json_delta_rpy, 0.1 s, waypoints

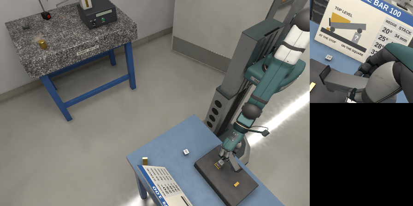R 231 -507 184, 31 -5 -95, -12 -99 1, 23, tips 15 26 125, 20 63 126, 4 64 125. Base. Camera 314 -994 1047, -49 36 -79, 59 80 0

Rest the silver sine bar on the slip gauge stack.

{"arm": {"position": {"x": -1.4, "y": 0.5, "z": 2.6}, "rotation": {"roll": 0.0, "pitch": -0.1, "yaw": 0.0}, "grip": 0.08, "thumb": {"thumb_x": 2.0, "thumb_y": 23.0, "thumb_z": -7.0}, "index": {"index_x": -0.5, "index_y": -16.6, "index_z": -5.9}, "middle": {"middle_x": 0.4, "middle_y": -6.7, "middle_z": -2.8}}, "base": {"forward": 9.7, "left": 0.0, "turn_left": -0.6}}
